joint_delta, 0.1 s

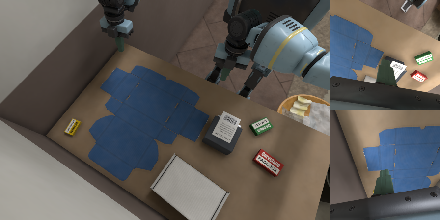R joints 49 42 -27 91 54 -100 0, 512 -363 204, 20 8 -98, -38 93 0, 0. L joints 93 17 -100 116 -109 88 -57, 345 35 201, 19 8 -98, -38 92 0, 0. Torso joints 520. Base. Camera 766 165 818, -26 -30 -92, -68 73 -5

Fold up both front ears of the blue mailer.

R500500500499500500500500 L500499500500500500501501 B516519446
